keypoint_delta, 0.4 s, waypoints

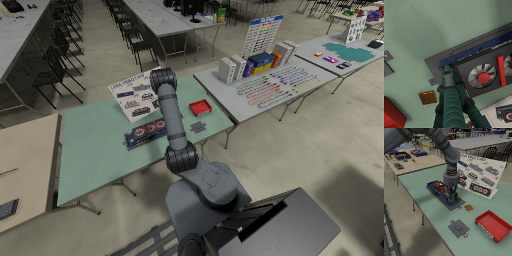R -156 746 589, 0 100 0, -67 0 -74, 11. Base. Camera 800, 0 80 59, 100 0 0

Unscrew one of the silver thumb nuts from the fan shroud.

R500506500472500507530500493 B500500500
